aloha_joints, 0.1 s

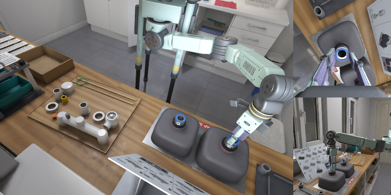R joints -75 101 82 63 83 102 138, 688 430 159, 0 0 -100, 80 -61 0, 41. Torso joints 610. Base. Camera 1087 167 659, -68 -15 -72, -29 95 7
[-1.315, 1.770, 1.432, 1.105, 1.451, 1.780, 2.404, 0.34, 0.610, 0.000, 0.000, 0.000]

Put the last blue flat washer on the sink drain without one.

[-1.317, 1.761, 1.437, 1.114, 1.455, 1.770, 2.399, 0.32, 0.610, 0.000, 0.000, 0.000]
